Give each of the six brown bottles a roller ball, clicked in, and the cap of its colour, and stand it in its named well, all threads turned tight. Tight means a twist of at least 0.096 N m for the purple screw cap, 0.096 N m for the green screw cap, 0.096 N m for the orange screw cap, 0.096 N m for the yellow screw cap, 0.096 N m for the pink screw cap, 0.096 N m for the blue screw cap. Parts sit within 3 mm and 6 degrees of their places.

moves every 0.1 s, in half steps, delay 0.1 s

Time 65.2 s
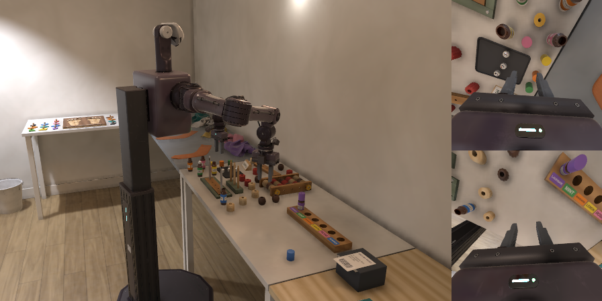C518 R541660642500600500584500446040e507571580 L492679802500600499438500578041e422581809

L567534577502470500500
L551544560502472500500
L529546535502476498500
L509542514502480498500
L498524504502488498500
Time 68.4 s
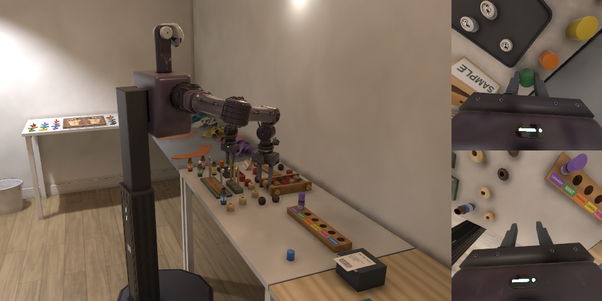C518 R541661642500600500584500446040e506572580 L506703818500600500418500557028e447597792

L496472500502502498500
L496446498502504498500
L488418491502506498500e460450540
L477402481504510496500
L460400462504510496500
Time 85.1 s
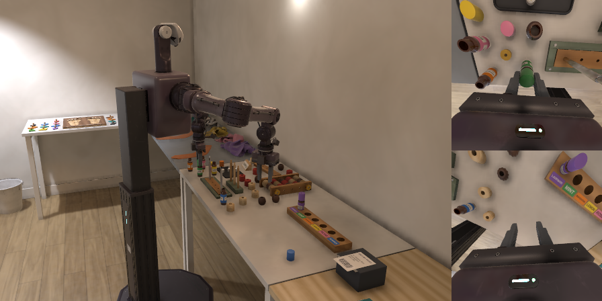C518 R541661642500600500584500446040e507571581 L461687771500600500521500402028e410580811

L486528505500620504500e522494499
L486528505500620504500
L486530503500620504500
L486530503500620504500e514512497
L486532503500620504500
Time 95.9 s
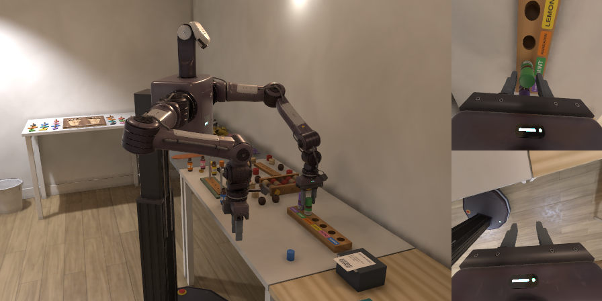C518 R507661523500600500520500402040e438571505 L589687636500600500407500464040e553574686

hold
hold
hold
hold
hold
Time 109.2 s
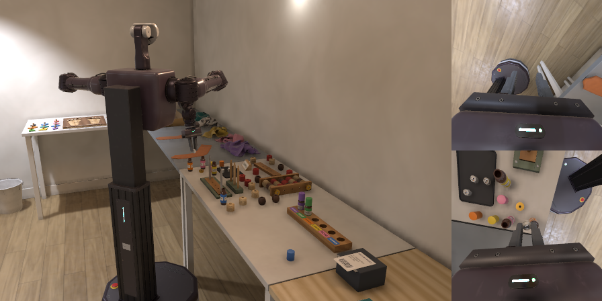C518 R451674792514598484424500436017e486567760 L343661816500600500571500571040e286571774

R488516499498466498500e461500512
R498504500
hold
hold
R500510498
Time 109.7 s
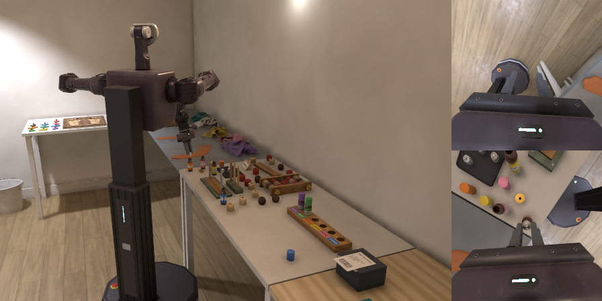C518 R446678793520597487445500417017e478567763 L343661816500600500571500571040e286572774

R498520500
R496516500
R498508500
R498502498
R498500498
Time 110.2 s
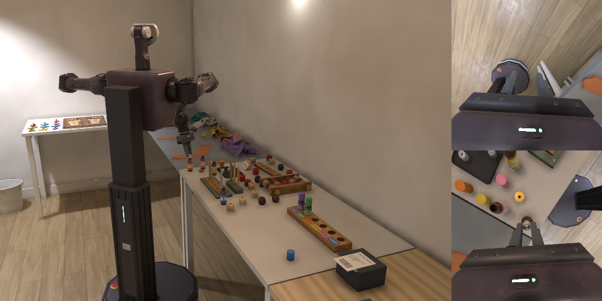C518 R446682794520597487444500417017e476569763 L343661816500600500571500571040e286572774

R498502498
hold
R502502498502500504500
R502504498506500508500
hold
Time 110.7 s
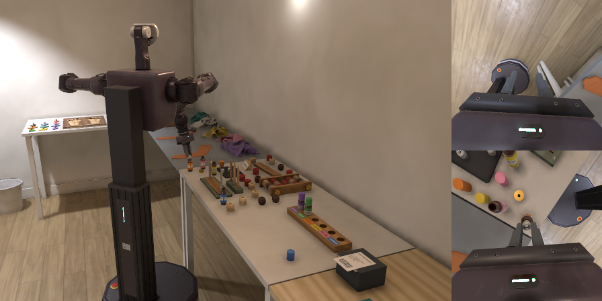C518 R445682794519597487445500417017e476570763 L343661816500600500571500571040e286572774

hold
hold
hold
R502500496506500508500
R506502494511500518500
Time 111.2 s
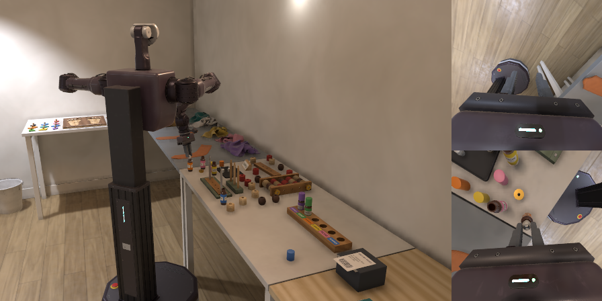C518 R445683794517598489445500417017e478570763 L343661816500600500571500571040e286572774

R508502494515500525500
R506502494513500523500
R502508494507500512500
R500514494
R502520492
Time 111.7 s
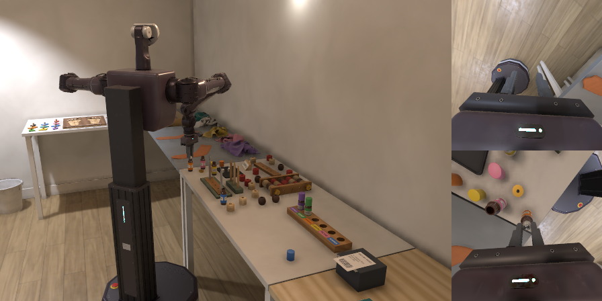C518 R446684793500600500445500417017e493570756 L344661816500600500571500570040e286572774

R505526488496500498500
hold
hold
hold
hold
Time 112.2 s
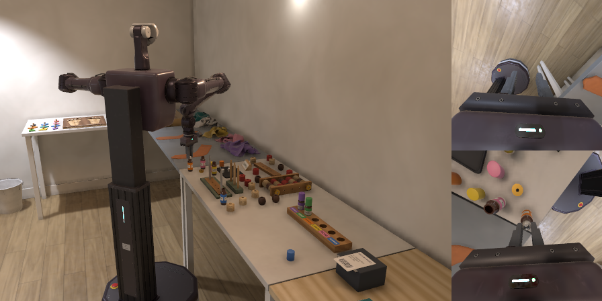C518 R446684793501600500444500417017e492570756 L343661816500600500571500571040e287572775

R504512492500500500500
R502500496500500502515
R502498498
R500498498500500500500
hold
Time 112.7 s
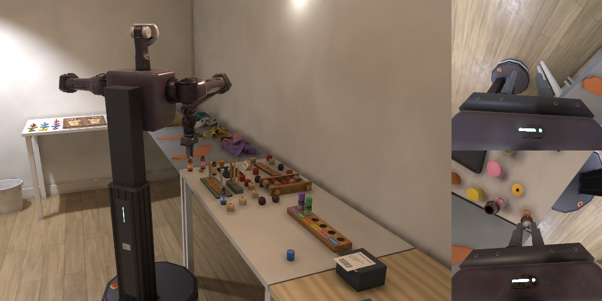C518 R446684793499600500444500417017e493570756 L343661816500600500571500571040e287572774

hold
hold
R502496498
R508480500500498500500
R516464505500496500509
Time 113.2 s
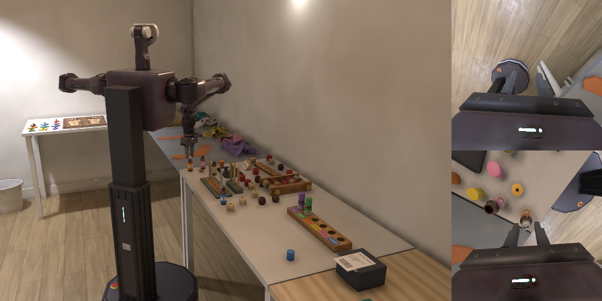C518 R446684793500600500444500417032e493570756 L343661816500600500571500571040e286572774

R541464516500494500500
R569472529500492500500
R586488538500492500500
R594500540500492500500
R594508542500490500500
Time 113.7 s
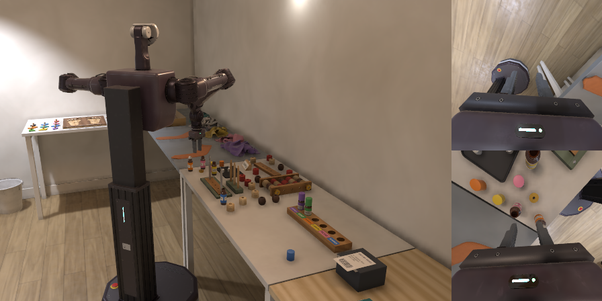C518 R460677799500600500450500414041e498564752 L343661816500600500571500571040e286572774

R594512542500490500500e514526493
R592520540502492500500e514542493
R591528536502492500500e502542502
R575538531500490500500e488550507 Le504498506
R555546524500492500500e477552513
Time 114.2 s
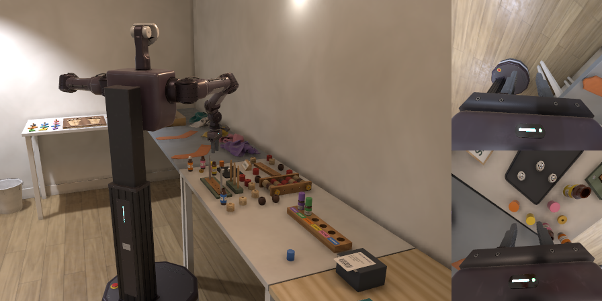C518 R486681811500600500457500410041e502570750 L343661816500600500571500571040e286571774

R528546511500492500500e478544509
R510532504502494498500
R502520496
hold
hold
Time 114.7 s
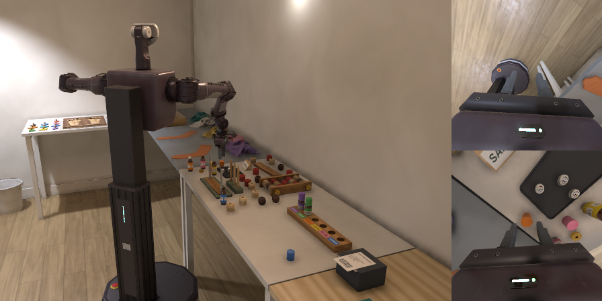C518 R494692814500600500463500407041e498579752 L343661816500600500571500571040e286572774

hold
R500532498
R498562498e470560507
R498556496
R500530496
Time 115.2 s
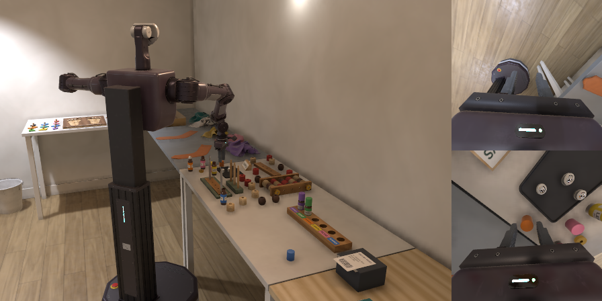C518 R493699814500600500463500407041e496585753 L343661816500600500571500571040e286572774

R500510496
hold
hold
R502500496500498500460
hold
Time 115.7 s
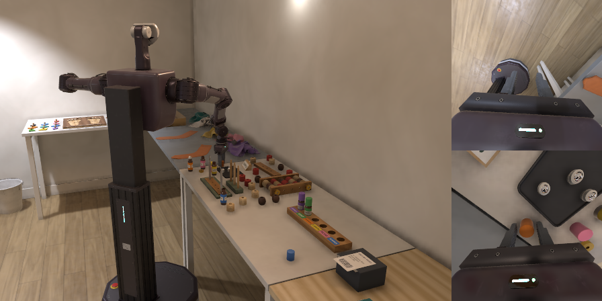C518 R493703814500600500463500407041e494589753 L343661816500600500571500571040e286572774

hold
hold
hold
hold
hold
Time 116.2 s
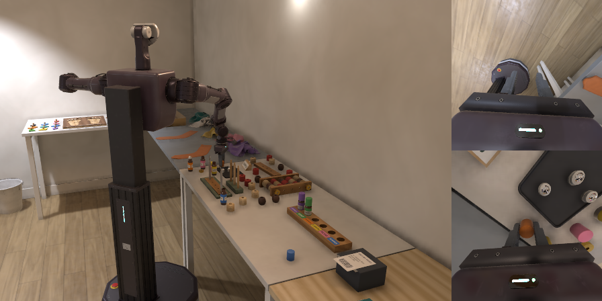C518 R494703814500600500464500407028e494589753 L343661816500600500571500571040e286572774

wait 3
R500476496500494500500
R498452494500486498500
R490428492500480496500
R477416483498474494500
R461410476498470494500
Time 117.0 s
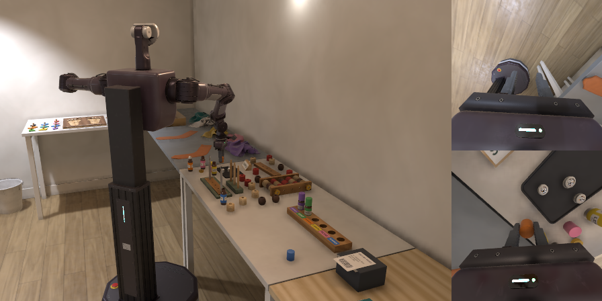C518 R492694814502600500472501404028e498581752 L343661816500600500571500571040e286572774

R445414470498470494500
R436424463498470494500
R426432461498470494500
R420444459498470494500
R416458456500470494500
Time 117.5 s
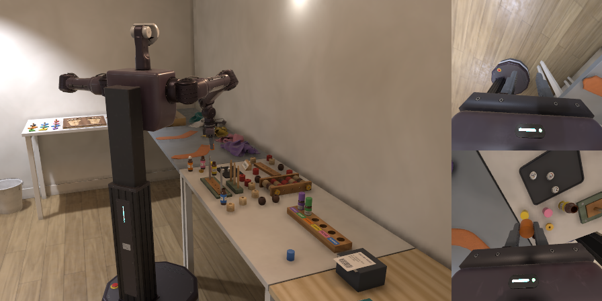C518 R477672806508600501501501400028e501563750 L343661816500600500571500571040e286572774

R410482454500470494500
R410506454500470494500
R424528461502470494500
R441542469502470494500
R459540478502474496500
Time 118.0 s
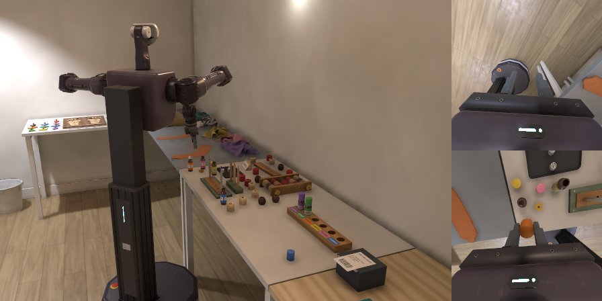C518 R453669796514599505530500404028e493560755 L343661816500600500571500571040e286572774

R475530487502480498500
R490516492502488498500
hold
R500498498
R500498498
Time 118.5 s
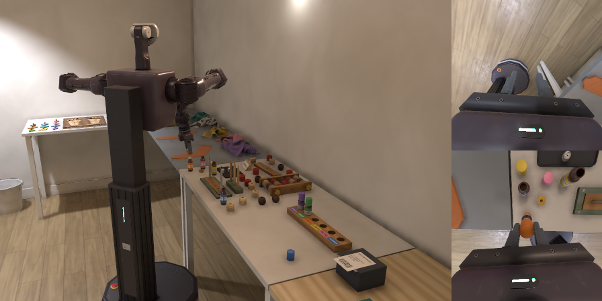C518 R446676793516598508544500410028e487564759 L343661816500600500571500571040e286572774

R500496498
R502490498500496500500
R502484498500494500500
R502496496500492502500
R502510496500490500500
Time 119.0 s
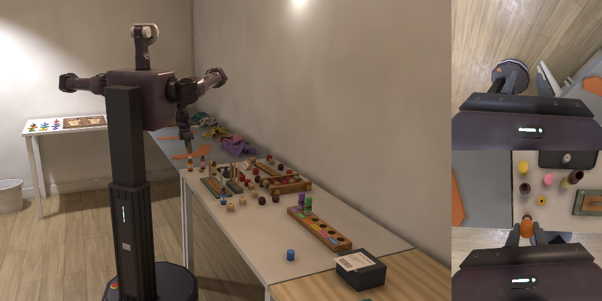C518 R446675793515598509547500412028e488563758 L343661816500600500571500571040e286572774

R502510498
R500504498500498500500
hold
hold
R502488496
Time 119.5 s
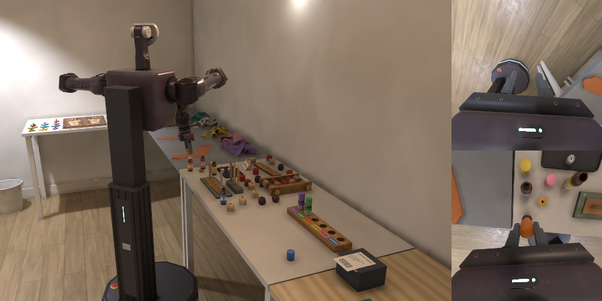C518 R446676793515598509551500414028e488563758 L343661816500600500571500571040e286572774

R502482498
R502496498
R500510498
R500510498
hold
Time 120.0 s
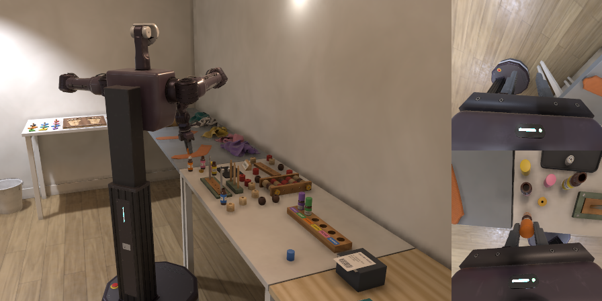C518 R446676793515598509551500414028e488563758 L343661816500600500571500571040e286572774

hold
hold
R500490496
R502484496
R502496498
R500510498
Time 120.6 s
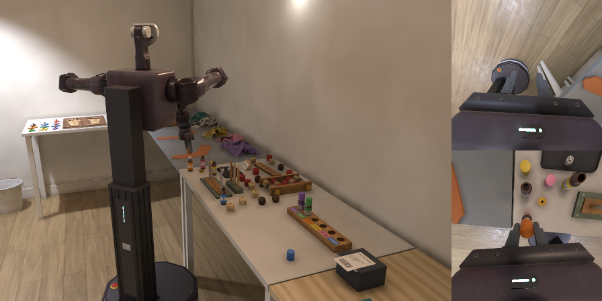C518 R446675793515598509550500414028e488562758 L343661816500600500571500571040e286572774

R500510498
hold
hold
hold
R500514496
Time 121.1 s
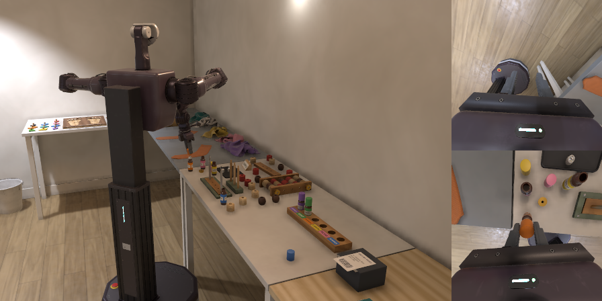C518 R446676793515598509551500414028e488563758 L343661816500600500571500571040e286572774

R500526496
R498526496
R496518496
R498512496
R502508498
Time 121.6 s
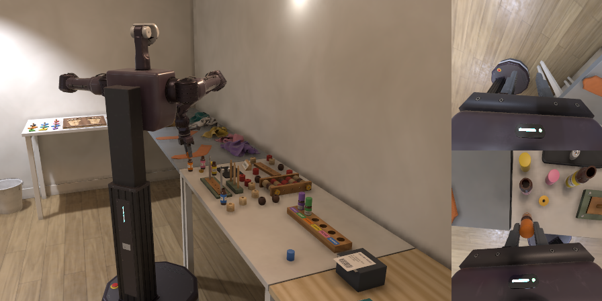C518 R446682793515598509551500414028e487567759 L343661816500600500571500571040e286572774

R506504500
R508502502498500502500
R508502500496500508500
R504502498493500514500
R500500498489500518500
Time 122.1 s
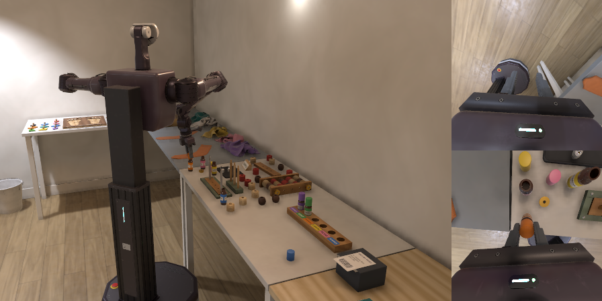C518 R447684793511599507551500414028e488568759 L343661816500600500571500571040e286572774

R498500498487500519500
R498500496491500514500
R498498496498500506500
hold
hold
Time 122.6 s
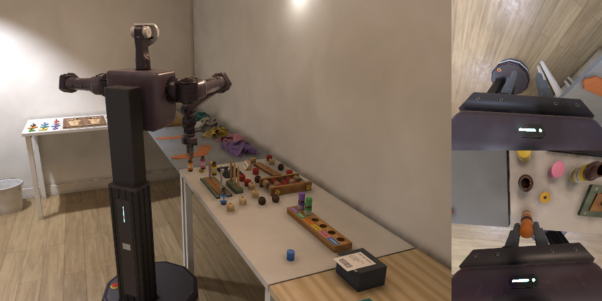C518 R447684793500600500551500414028e493569756 L343661816500600500571500571040e286572774

R502498498500500500510
R502498498500500500507
hold
hold
hold
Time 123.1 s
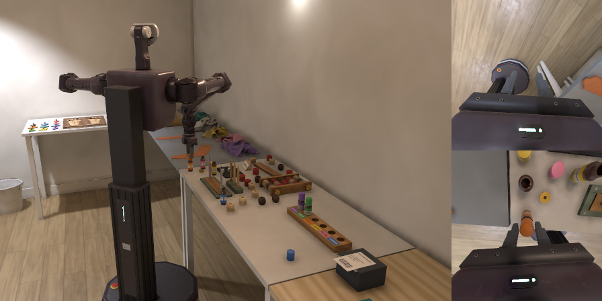C518 R447684793500600500550500414038e493569756 L343661816500600500571500571040e286572774

hold
R500500498500500500462
hold
hold
R502498496
R502500496
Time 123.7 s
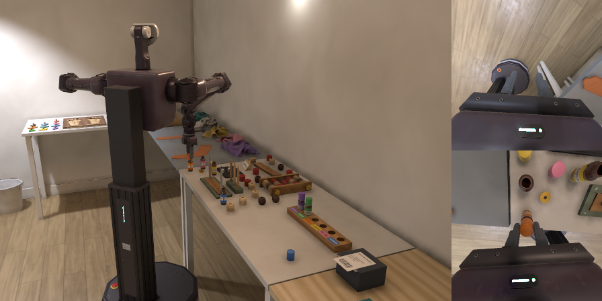C518 R446684793500600500551500414028e493569756 L343661816500600500571500571040e286572774

R502504496
R502508494500508500500
R502510494500550498500
R502510494498594498500
R502510494498614500500
